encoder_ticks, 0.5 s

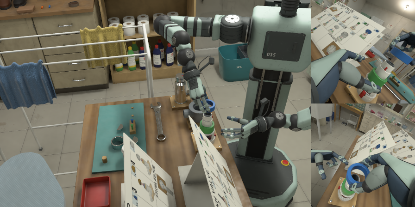R joints 82 91 109 132 53 -3 -45, 404 -254 205, -7 43 -90, 99 15 0, 52, tips 12 5 105, 20 70 105, 5 70 105, -8 36 47. L joints 74 11 46 100 -51 26 -27, 411 -171 123, -12 -99 -9, -99 12 0, 78, tips 13 7 104, 20 -82 107, 5 -86 105, -8 -34 56. Torso joints 741. Base. Camera 1326 -134 950, -74 -26 -62, -29 95 -6
2977,3081,3283,3553,2656,2011,1538,52,12,5,105,20,70,105,5,70,105,-8,36,47,2894,2170,2571,3186,1463,2344,1744,78,13,7,104,20,-82,107,5,-86,105,-8,-34,56,741,0,0,2048

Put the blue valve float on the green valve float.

2960,3083,3259,3553,2624,2031,1519,37,14,23,104,19,61,104,5,61,103,-8,37,46,2894,2170,2571,3186,1463,2344,1744,79,13,7,104,20,-85,105,5,-85,105,-8,-34,56,741,0,0,2048
